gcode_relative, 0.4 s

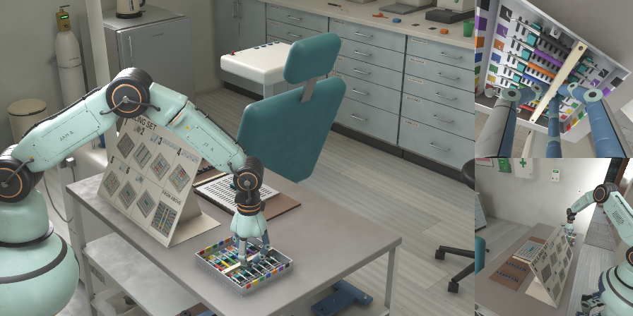R 415 -396 35, -3 0 -100, -2 -100 0, 19, tips 0 -19 146, 14 8 145, -15 9 146. Base. Camera -466 -1467 1015, 56 70 -44, 77 -63 -3

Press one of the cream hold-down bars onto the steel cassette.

G91 G1 X-0.6 Y10.5 Z11.4 A-0.2 B-0.7 C0.8 S21.3
M100 (index) 2.0 0.7 0.6
M100 (middle) -1.1 0.2 0.0
